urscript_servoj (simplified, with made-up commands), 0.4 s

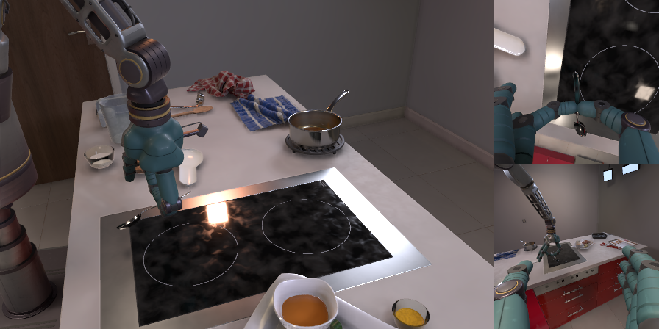R joints 16 34 0 121 75 67 -63, 616 6 380, 21 97 -13, 97 -22 -7, 202, tips 0 -119 232, 37 116 235, 0 116 235, -37 116 235. L joints 14 44 -44 96 19 43 142, 484 649 74, -11 -6 -99, 93 35 -13, 0, tips 0 16 207, 37 -142 223, 0 -11 210, -37 -141 223. Torso joints 248. Camera 1324 769 633, -87 9 -49, 13 99 -6
right: servoj([0.2811, 0.5990, -0.0016, 2.1073, 1.3172, 1.1654, -1.1072])
right: rq_move(0)
right: set_thumb([0.000, -0.119, 0.232])
right: set_index([0.037, 0.116, 0.235])
right: set_middle([0.000, 0.116, 0.235])
right: set_ring([-0.037, 0.116, 0.235])
left: servoj([0.2406, 0.7727, -0.7650, 1.6677, 0.3368, 0.7452, 2.4782])
left: rq_move(255)
left: set_thumb([0.000, 0.016, 0.207])
left: set_index([0.037, -0.142, 0.223])
left: set_middle([0.000, -0.011, 0.210])
left: set_ring([-0.037, -0.141, 0.223])
set_torso([0.248])

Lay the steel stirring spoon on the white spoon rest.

right: servoj([0.2806, 0.5987, -0.0016, 2.1078, 1.3182, 1.1642, -1.1075])
left: servoj([0.2950, 0.7248, -0.7184, 1.7096, 0.2372, 0.7270, 2.2200])
left: set_thumb([0.000, 0.015, 0.206])
left: set_index([0.037, -0.142, 0.224])
left: set_middle([0.000, -0.008, 0.208])
left: set_ring([-0.037, -0.142, 0.223])
